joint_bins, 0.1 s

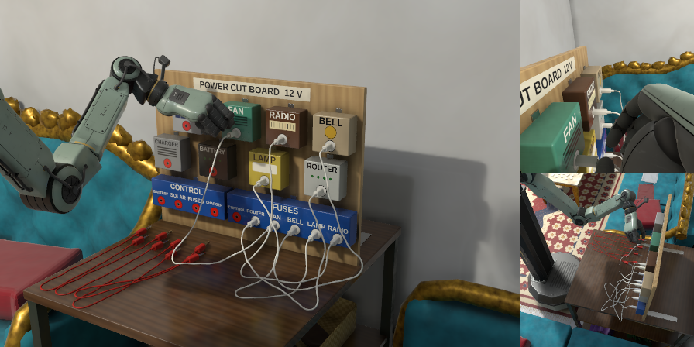R joints -10 33 95 -58 -97 97, 751 -89 327, 62 -26 -74, -20 -96 18, 6, tips 23 38 129, 24 74 131, 8 52 90, -13 48 82. Torso joints 645. Base. Camera -471 -949 694, 81 50 -31, 52 -85 -1

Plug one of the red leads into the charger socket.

124 127 133 133 118 119 13 128 128 128 128 128 128 128 128 128 128 128 128 128 128 128 128
